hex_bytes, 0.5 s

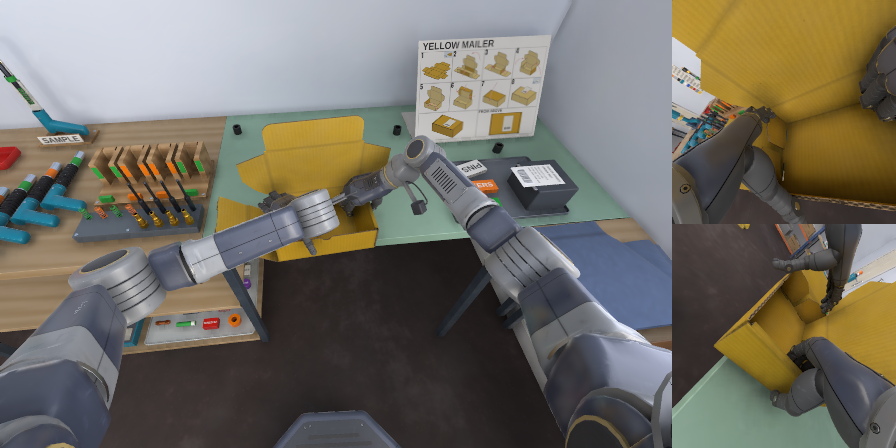R 64 615 535, -7 96 27, -98 -2 -18, 32, tips 15 23 124, 21 71 126, 4 70 125, -13 71 121, -27 73 109. L -99 579 446, -6 100 8, 56 10 -82, 96, tips 15 37 105, 21 -130 107, 4 -130 108, -13 -131 104, -31 -125 83. Base. Camera 1399, 0 78 62, 100 0 0

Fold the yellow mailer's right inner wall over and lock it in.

80C80680E7C87FA810FFF82D97D7698007177BE80C7B87DC8007DA8008017D8800800800800800800800000800800800800800800800800800800800800800800800800800800
